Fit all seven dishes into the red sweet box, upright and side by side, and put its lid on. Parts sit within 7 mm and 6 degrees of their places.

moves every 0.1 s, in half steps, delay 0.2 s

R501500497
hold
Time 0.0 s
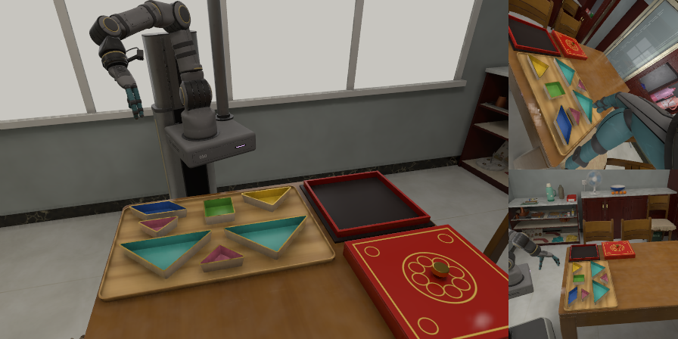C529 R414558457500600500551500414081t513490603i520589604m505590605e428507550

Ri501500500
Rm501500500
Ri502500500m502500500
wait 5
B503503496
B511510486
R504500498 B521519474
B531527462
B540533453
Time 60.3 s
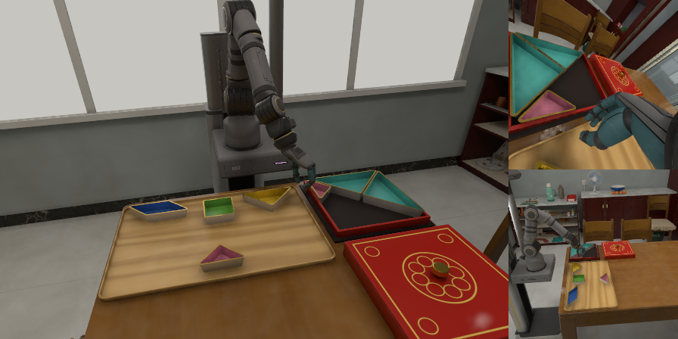C529 R522608437500599512566509425016t513525604i520554605m506553605e485506504

R375502459503540510500
R375502459503540510500
R376504461505538509500
R380504461505536509500
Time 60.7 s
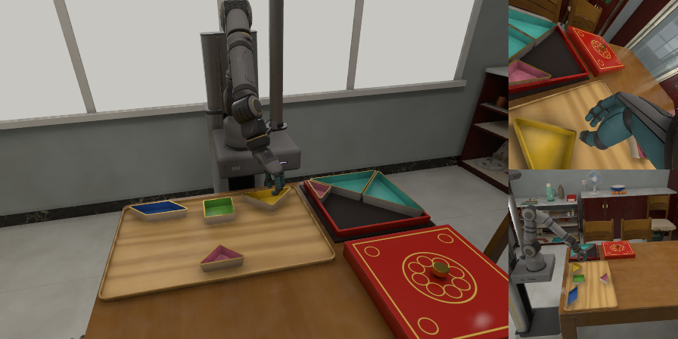C529 R503608431498599515549514414016t513525604i520554605m506553605e483506504

R387508465505532509500
R399514467504526507500
R415518472503518505500
R437524479502512504500
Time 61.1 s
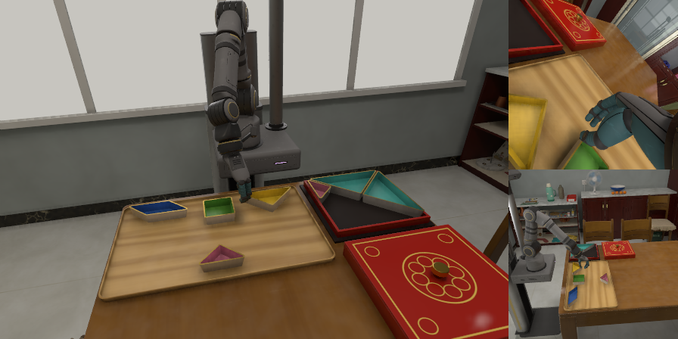C529 R483608425497598518529518406016t513525604i520554605m506553605e481507499

R459526486
R476520492
hold
R497504499
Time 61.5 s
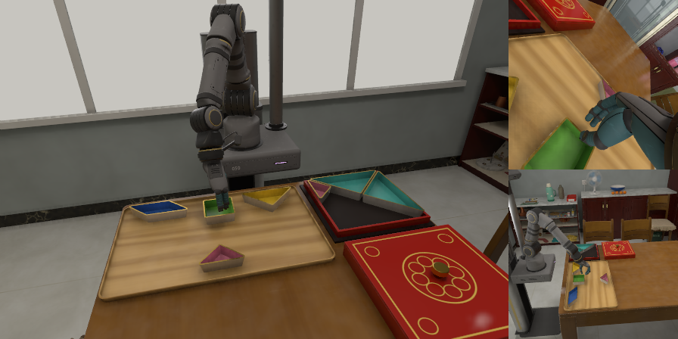C529 R471612421496598520520520404016t513525604i520554605m506553605e478509493

hold
hold
hold
hold
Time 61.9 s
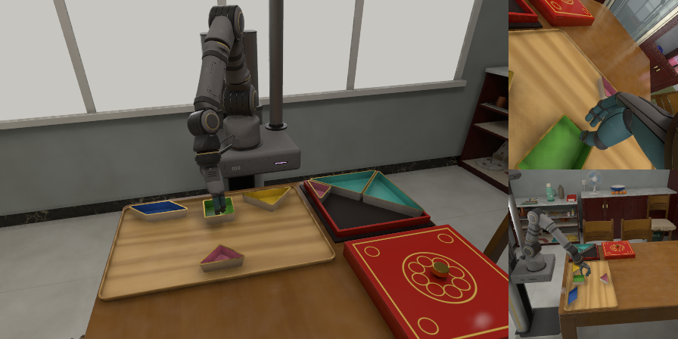C529 R470613421496598520520520404016t513525604i520554605m506553605e477509492

R500512500
R500524500
R500534500
R499536498t500502500i500498500m500497500
R499534498t500505500i500496500m500495500
